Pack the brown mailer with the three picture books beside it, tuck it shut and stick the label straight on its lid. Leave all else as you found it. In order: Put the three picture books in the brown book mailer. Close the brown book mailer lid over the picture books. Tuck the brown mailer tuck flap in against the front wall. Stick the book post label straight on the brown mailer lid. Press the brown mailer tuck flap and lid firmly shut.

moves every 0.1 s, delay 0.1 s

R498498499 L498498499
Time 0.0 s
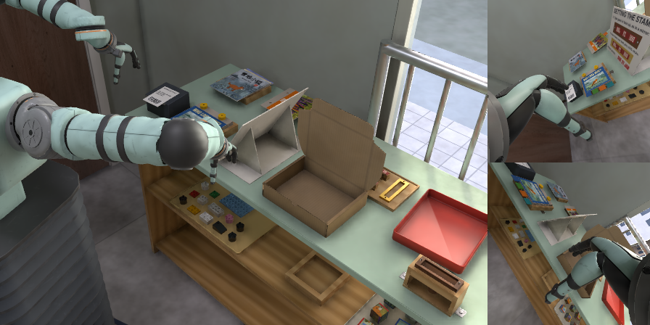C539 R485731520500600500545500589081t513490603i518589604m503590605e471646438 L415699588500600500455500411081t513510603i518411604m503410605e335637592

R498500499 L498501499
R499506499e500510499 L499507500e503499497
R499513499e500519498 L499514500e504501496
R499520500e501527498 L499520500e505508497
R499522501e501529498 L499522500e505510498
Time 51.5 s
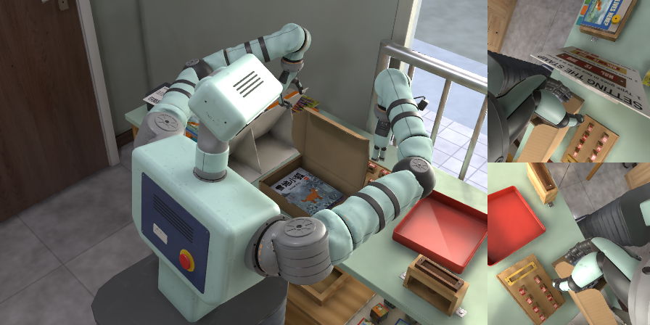C539 R594725536527583549456556430046t513510604i518568605m504568605e586688460 L537725598551583524573444540037t513486604i517436605m503436606e466694577

hold
hold
hold
hold
hold
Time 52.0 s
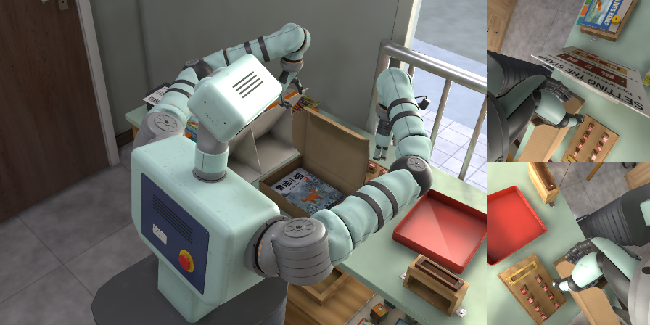C539 R595725536528583549456556430046t513510604i518568605m504568605e585688462 L537725598551583524573444540037t513486604i517436605m503436606e466694577

hold
R498499499
hold
hold
hold
R497507501500499500500t500501500i500499500m500498500 L502506495
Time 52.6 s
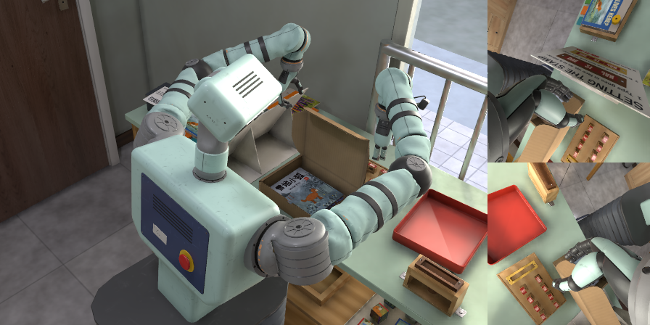C539 R595725537528583549456556430046t513510604i518568605m504568605e585688462 L537725598551583524572444540037t513486604i517436605m503436606e466694577

R493515503501498501500t500511499i500493499m500497500 L505514491500501499500
R492516505502496502500t500502500i500498500m500498500 L507516490498504498500
R491512506502494503500t500508500i500495500m500497500 L508512489497506498500
R491508506502492504500t502521495i499486497m500491498 L506508489496508498500
R491505504503492505500t500504500i500497500m500499500 L505505489495509498500
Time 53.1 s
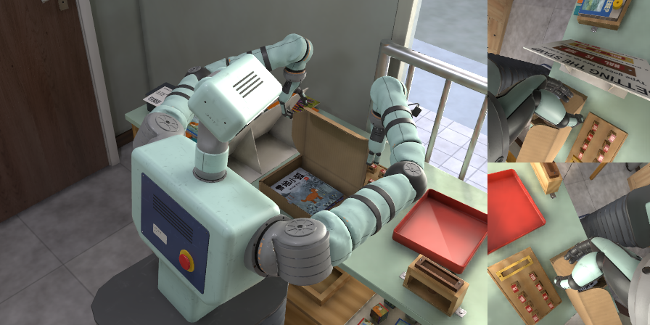C539 R591733540521582553459556428034t513517604i518563605m504565605e584693464 L541732593554582518574443537037t513486604i517436605m504436606e467700577

R490503503502492505500t500493501i500504501m500501501 L505503489495509499500
R490502504501491504500t499487502 L505502489496509499500
R490501504500489502500i500504500m499502501 L504501489498510500500m500499499
R488501502499488500500 L503501487500511502500
R485502497498489497500 L499502484503511502500
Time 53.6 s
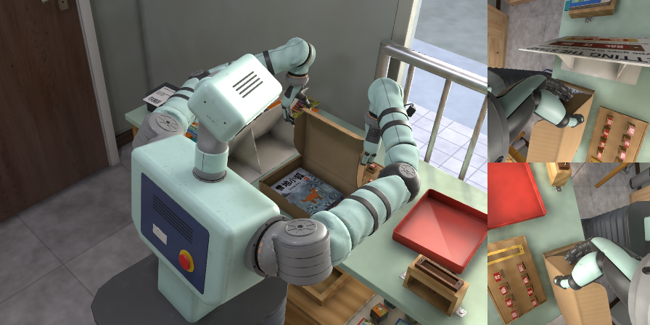C539 R585735543505583556469555422036t513515605i518564605m504565605e582696466 L543735588556583502579445526037t513486604i517436605m504436605e469703576

R482504492498491494500 L493503482506509501500m499500500
R482506487501495494500 L488505481506505499500
R482508484503498496500m499499500 L485508481504502497500m498502501
R483510483503500497500 L484510482504501497500
R484511483504500497500 L484511483504500497500
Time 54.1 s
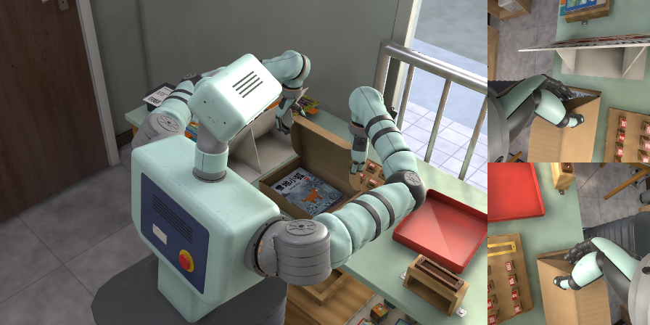C539 R577738539506582557483557419038t513515604i517564605m504566606e584699463 L538738580557582502581443512038t513486604i517436605m504435605e463706577

R484513484504500496500 L485513484503499496500
R485515485503500496500m499498499 L486515485503500496500e484522497
R486517486503500497500 L487516486503500496500t500499500m500501500
R487518487504500497500 L488518486503500496500
R489518488504501497500m500499500 L489519487504500496500
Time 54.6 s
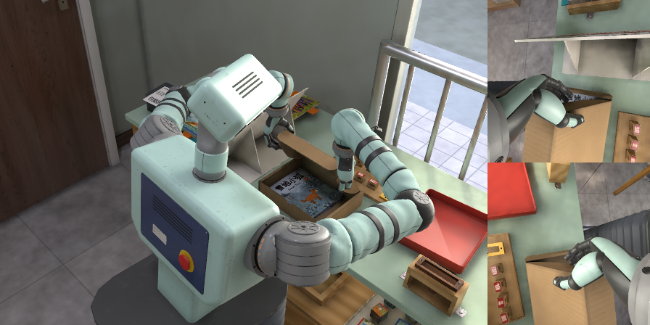C539 R568747530512577563489564424038t513514605i517564605m503564605e589706455 L530747572564577509576436507038t513486604i517436605m503436605e453715576

R490520489504501496500 L490520489504500496500
R491521491504500496500 L492520490503500496500
R492521492504499496500 L493521491504501497500
R494518493503493494500t499501500e497520493 L494517493506506497500
R495513494502487492500t499502500e497518493 L495513495508512497500t500498500
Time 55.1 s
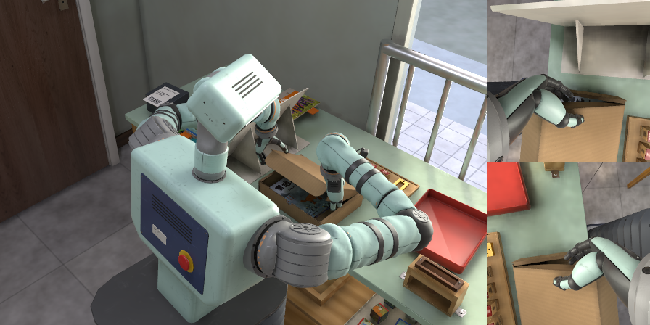C539 R564758526518571568494570429038t513514605i517564605m503564605e589716451 L525757567569571513572430502038t513486604i517436605m503436606e444727572

R496509494502483490500 L495510496510517497500e488524486
R496507495502480489500 L495508496511520497500m500502499e487523485
R497507495502478489500m500498500 L496507495512522498500e486520485
R497506495502480489500 L496505496512521498500e486516486
R498503496501487493500 L498503497507513499500
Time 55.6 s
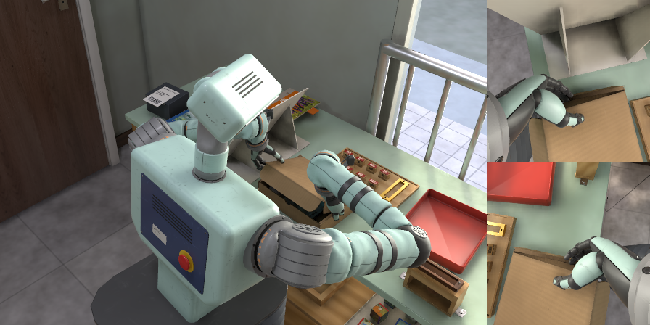C539 R562764524506566575530570436038t513514605i517564605m503565605e588724446 L523764565575566502563430466037t513485605i517436605m503436605e436738565

R499501498m500501500 Lm501500500
Lm500499500
Rt498502499
Lt499500500
hold
R500497499t499501500i500498500m500497500 L499499499t499500500
R502489497t500505500m500498500 L498499497
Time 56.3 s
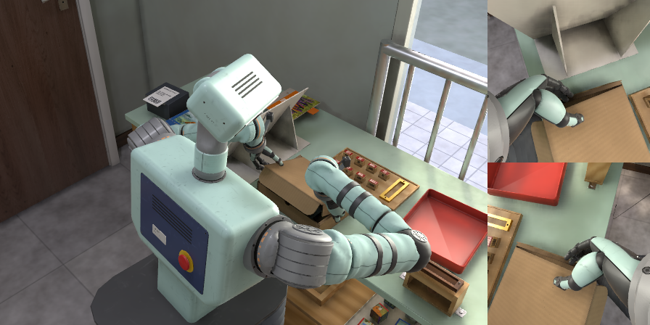C539 R561765523501565576541569440037t513514604i517564605m503564605e588725444 L522765564576565497557431456037t513485605i517436605m503436605e434740563

R503479495500502500500t501518496i500489498m500494498 L497498495500501499500
R497472494499508503500t503532489i500479494m501489496 L496498494t498499500
R489469495498515507500t504536483i499475491m501486495 L496498494501501500500
R478471497496522511500t499488504i500507502m500503502 L498499496
R469474499495529514500
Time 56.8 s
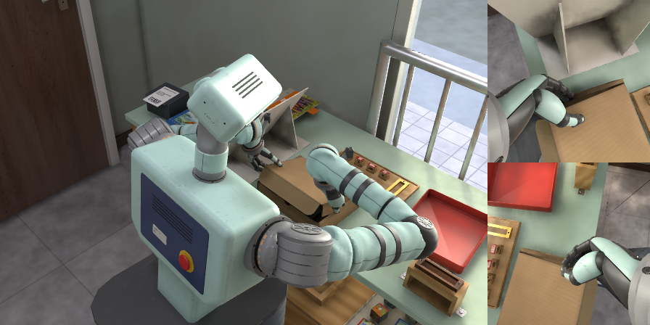C539 R560754521507566575530570435000t514541597i517547601m504553602e591715448 L521764563576565497556431455038t514486605i517436605m503436605e432740563

R466476501495532515500i501512503
R465479502495532514500i501505501m500503501
R465488505499530511500t500496500 Lt497498499
R464499510503530506500 Lt497497499
R463511515506528501500e472502529
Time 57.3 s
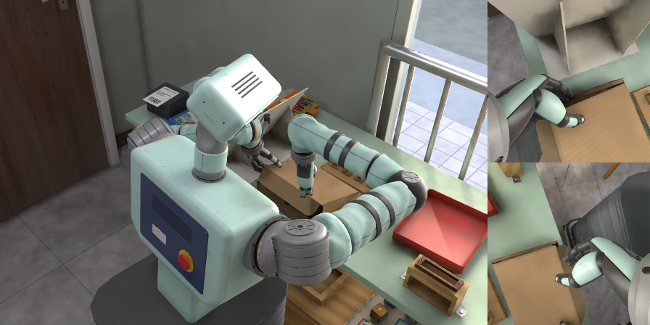C539 R543744523529575560473566430028t513519605i518560605m504560605e584698463 L521765563576565497556431454038t513487605i517436605m503436605e432740563

R464519517508525497500e468508529
R473521513507519496500e473511521
R485519508505511498500 L500497499
R494515504503505499500 L502488501t498497500
R500509501 L505478505t498497500
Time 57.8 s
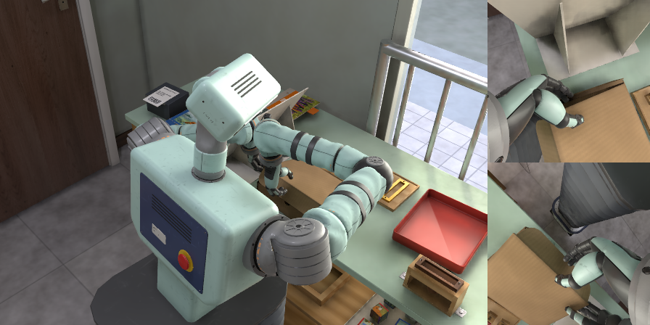C539 R528753530554568550451574453029t513519604i518560605m504560605e570701476 L521765563576565497556431454038t512486604i517436605m503436605e432740563

R501504499 L514476509498500502500t501500500
L523481512496499505500e533484514
L535492512495498508500t502502500e546489510
L543503512493498509500e554492505
L547507511492498510500e557492499
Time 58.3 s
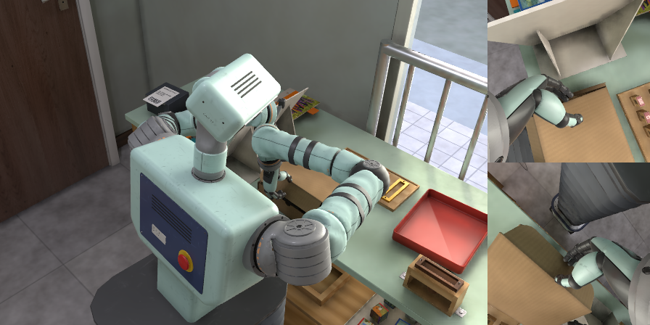C539 R528756531555567550451575455029t513519604i518560605m504560605e569703476 L531756568571570494562433459037t512485604i517436605m503435605e447732570

L548507511493497511500m500502500e560491494
L547508511493497510500
L544509510493497509500
L535509508495498507500
L524511505497498505500
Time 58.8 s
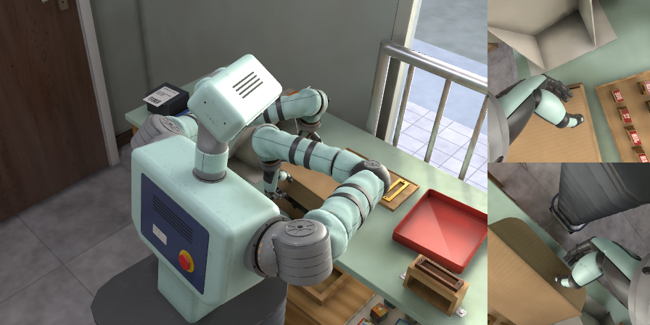C539 R528756531555567550451575455029t513519604i518560605m504560605e569703476 L557762575556582485577442472037t512485604i517436605m503436605e479726565

L512513501
L502513499
L499508499501500500500
Lm500496501
Lm500494502
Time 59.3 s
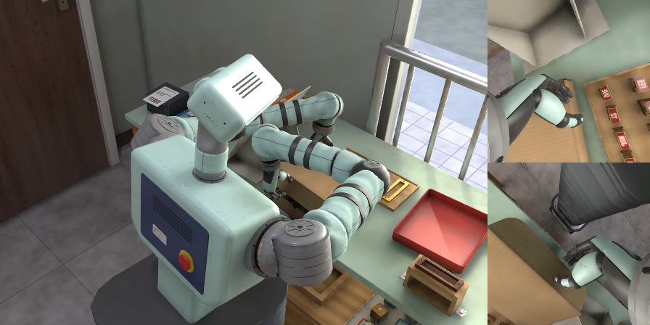C539 R528756531555567550451575455029t513519604i518560605m504560605e569703476 L563768576552584484580446475035t512485604i517436605m504441604e489725560

R501499500 Lm500492502
hold
Lm500491502
Lm500490502
Lm500489502
Lm500488502
R501499500 Lm500488502
Lm500487502
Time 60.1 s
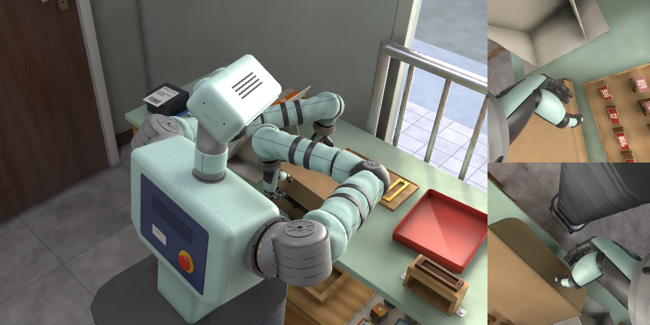C539 R528756531555567550451575455029t513519604i518560605m504560605e569703476 L563768576551584484581446475035t512486604i517436605m504440604e489724560

hold
Lm499486502
hold
R498496502500501500500 Lm499486502
R496492506500503500500 Lm499485501
R498492508500504500500
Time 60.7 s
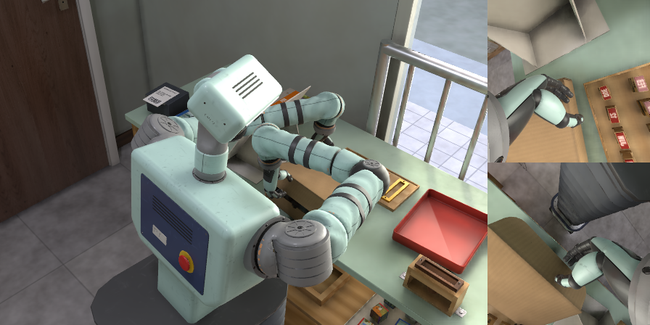C539 R528755532556567550450574455029t513519604i518560605m504560605e569703477 L564767576551584484581446475036t512486604i517436605m504438605e489724560

R503495508 Lm499485501
R505500506
R504506503 Lm499484501
R502509501
R502511502 Lm499484501
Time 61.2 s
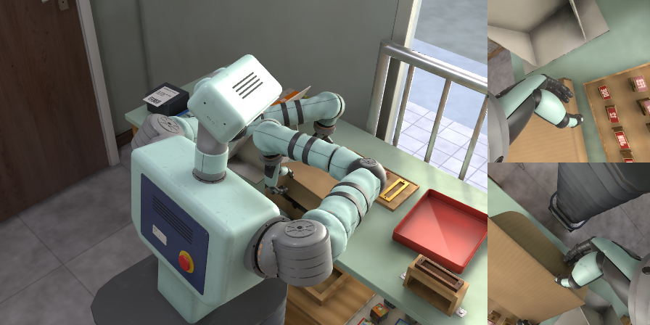C539 R530756535557567548449574457029t513519604i518560605m504560605e567702478 L564767576551584484581446475036t512486604i517436605m503438605e489724560

R504510503
R507508505 Lm499484501
R508507506 Lm499483501
R507505506
R506504505500500500500m500498500
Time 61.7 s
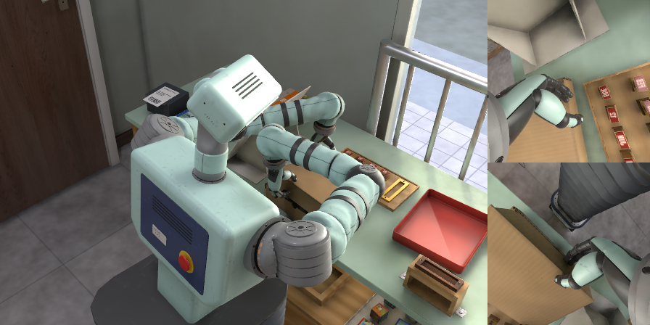C539 R532761537557567548449574457031t512518604i518560605m503562605e567707477 L564768576551584484580446475036t513486604i517436605m503437605e489724560

R504506504500500501500t500501500
R502508503499500501500
R501510501498500502500
R501509501497500504500m500497499
R501506501496500505500
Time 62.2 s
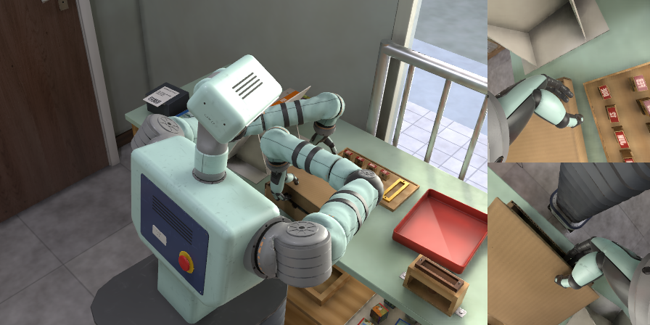C539 R534766538554570546447571455031t512518604i518560605m503562606e567710477 L564768576552584484580446475037t513486604i517436605m503437605e489724560

R501503501494500506500t501502500
R502501502494500507500m500496499 Lm499483501
R500501500494500507500t501505499i500497499m500497499 Lm499483502
R497502497495500506500t500507499i500495499
R495504496496500506500
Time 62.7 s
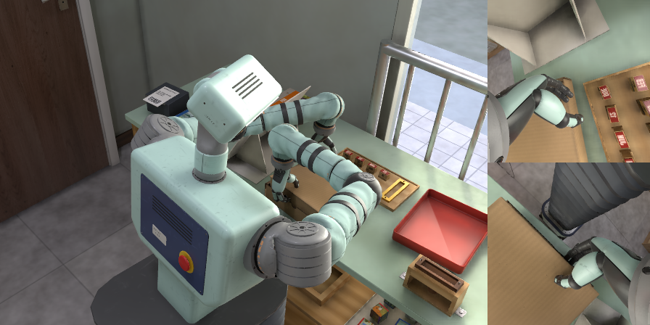C539 R533768538545581538439559448032t513517604i518561605m503562605e566712477 L564768576552584484580446475037t513486604i517436605m503436605e489725560

R494507495496500505500t500508499
R494509495497500503500i500498500m500499500 L497501499m500483502
R495510496498500502500t501506499i500501501m500499500 L497498499
R497511497498500502500i500504502m500498500 L498494499
R499513499 L498490500
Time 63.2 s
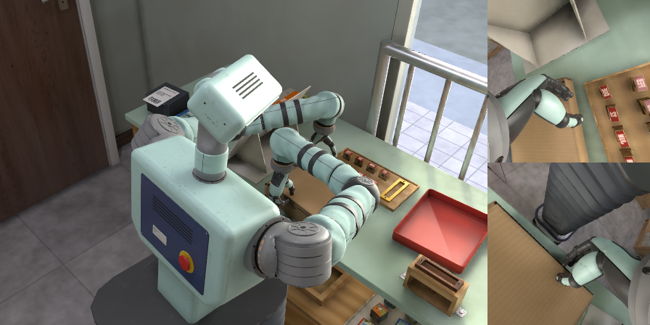C539 R530772536539586534435552445018t513521604i517546601m504558604e565715476 L564766576552584484580446475040t513486604i517436605m503430607e489724560

R500513501499500501500t501505499i500511504 L499491501m500494500
Rt500505499i500514506 L500495501m500508499
R502509502i500517507m500501500 Lm500514498
Rt500505500m500501501 Lm500513498
hold
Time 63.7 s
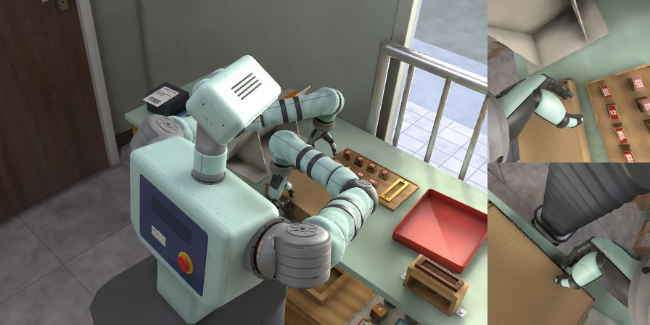C539 R530773535539586533434551444019t512517604i517540597m504557604e564716476 L563764576552584484580446475041t513486604i517436605m503428606e489723561

Rt501505500
Rt501504499
Ri501519508
hold
Rm500501500 L500500502
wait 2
R503502503 L501493500t500499500i500502500m500502500
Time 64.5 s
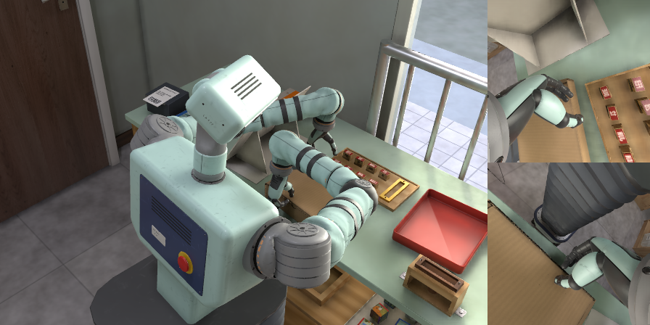C539 R530773535539586533434551444020t512517604i517539597m504559605e564716476 L563764576552584484580446475038t513486604i517436605m503435605e489723561

R503497503 L502486499t500496500i500504500m500504500
R503495502500501501500t500503500 L502479497
R502496501t500499501i500518506m500501500 L502474495m500501500
R501503500i500519505 L501472495t501485497i500510498m500505499
R499510499t500498500i500520504m500501500 L498470496500498499500t500499500i500501500m500501500
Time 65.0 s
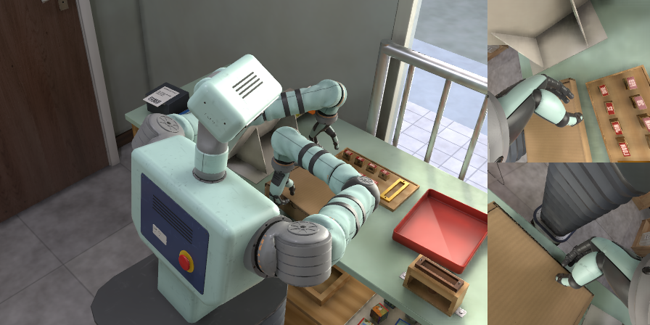C539 R531771536538587532433550445021t513520604i518547602m503559605e565715476 L564756576552584484580446475031t513482604i517440605m503439605e490718562

R499511499i500524505 L493469499500496499500t501488497i500508498m500505499
R501507500501500499500i500529506 L489469503500495499500t500506502i500495501m500499501
R502493500502500497500i500534507 L484467506500492498500
R504478499504498495500i501537506 L479466508500490497500
R512464496506494495500i501506500 L474466509500489496500
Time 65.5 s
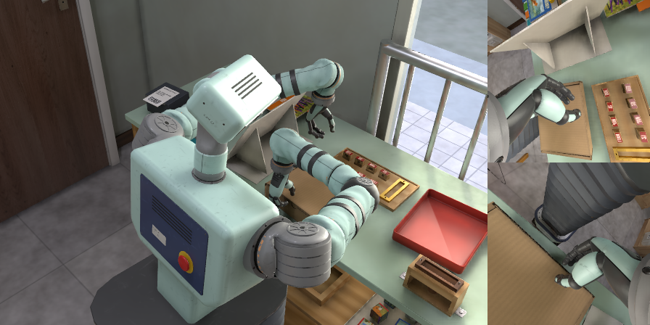C539 R531771536540585533435552445031t513518604i517563606m503560605e565714476 L560739576556583490580444482024t513478604i517442605m503441605e485708569

R522457492506490496500i500488499 L470467508500488496500m500499500
R532455490505486497500i500485499 L468471508500487496500
R540454491505483497500i500490499 L466477511500485496500
R543455491505483497500 L464483513500483496500
R543455491504483497500e525485474 L462487514500483495500
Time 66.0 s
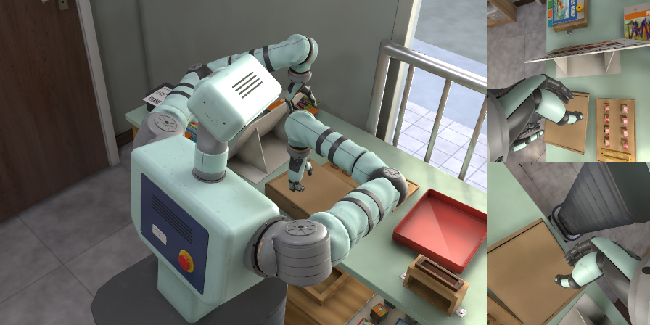C539 R544749533537578551452563439030t513518604i518562605m503560605e579702468 L544723583563577505577437501029t513481605i517440605m503440605e467697577

R543455492504482497500e522486473 L459490515500482495500e459499504
R543455492505482497500e520485473 L458490515500481495500
R543454491505482497500e517486475 L458491514501482495500
R542456490504483497500 L460492513501482495500
R535464492504486497500 L468492511500485496500
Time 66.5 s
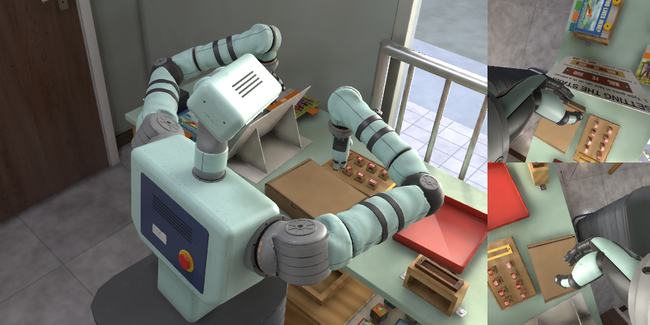C539 R568724529520571568477571433030t513518604i518560605m503560605e591693453 L522717592565570528566429525029t513481605i517440605m503440605e442694579

R526473495503490498500 L476493509500489497500
R515484497502494499500 L486495505500494498500
R505494498
hold
L500498499
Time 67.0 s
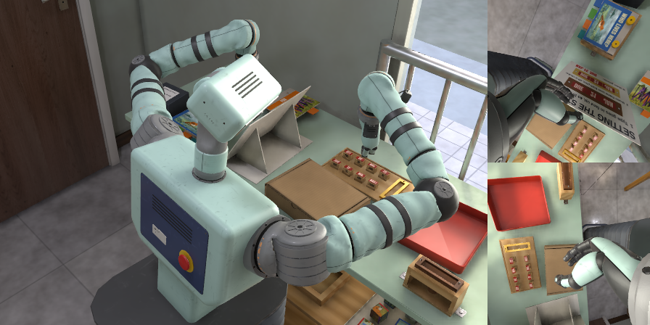C539 R579712527510567574490574434030t513518604i518560605m503560605e595689446 L511715597563567539556425536029t513481605i517440605m503440605e431691577

hold
hold
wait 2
L500498498
R500499498 L500498497500499500500
L499498497
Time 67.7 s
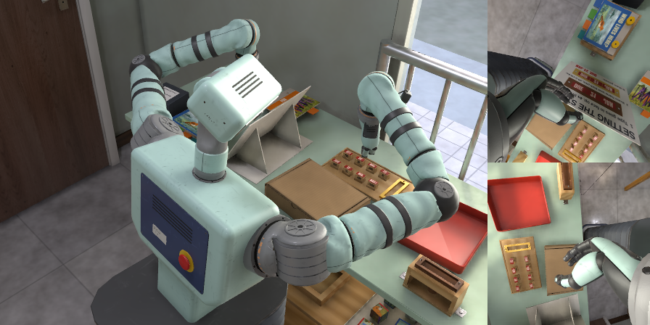C539 R579712527510567574490574434030t513518604i518560605m503560605e595689446 L511714597563567539556426536029t513481605i517440605m503440605e431691577

L499498497
hold
R500498498
B500501501
B499508506
B497519513
